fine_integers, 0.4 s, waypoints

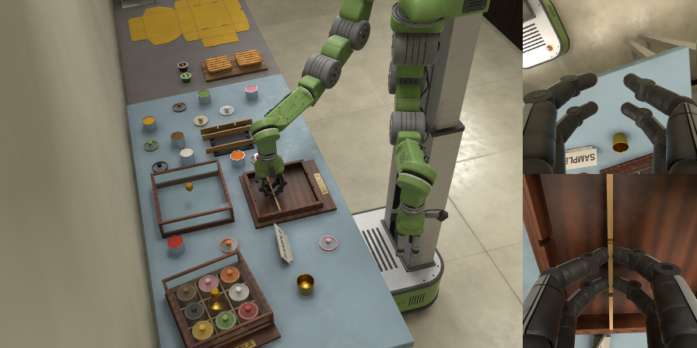R 486 129 38, -3 0 -100, -100 -4 3, 0, tips 19 -6 146, 18 8 146, -18 8 146, -18 -7 146. L 220 562 175, 0 0 -100, 34 94 0, 27, tips 18 22 147, 18 -21 147, -18 -21 147, -18 21 147. Base. Camera 732 1426 1408, -12 -70 -70, -97 23 -7
48592,12879,3751,22464,-21653,-320,0,1850,-635,14576,1842,837,14595,-1842,790,14580,-1842,-690,14561,22007,56202,17513,-5480,-30923,19,2700,1842,2157,14657,1842,-2143,14677,-1842,-2142,14677,-1842,2127,14650,0,0,0

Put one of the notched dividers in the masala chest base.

48572,12848,3740,22460,-21718,-287,412,1850,-927,14528,1842,1206,14592,-1842,1160,14582,-1842,-881,14605,22002,56141,17541,-5480,-30924,14,2706,1842,2177,14732,1842,-2176,14686,-1842,-2176,14686,-1842,2186,14684,81,-32,-2
